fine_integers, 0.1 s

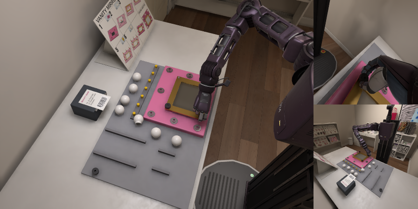R 340 -92 63, 0 0 -100, -7 100 0, 17, tips 10 25 104, 20 54 105, 5 56 105, -8 36 47, -18 35 43. Base. Camera 382 518 943, 15 -56 -82, -95 -31 4
34027,-9153,6313,-1177,31368,-45,1743,981,2517,10356,2001,5413,10479,535,5627,10450,-808,3574,4690,-1826,3499,4276,0,0,0

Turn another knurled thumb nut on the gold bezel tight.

34044,-8986,6348,3158,31249,-36,157,1690,5374,9114,1818,3964,10008,463,4309,9947,-817,3559,4703,-1774,3419,4333,7,3,2
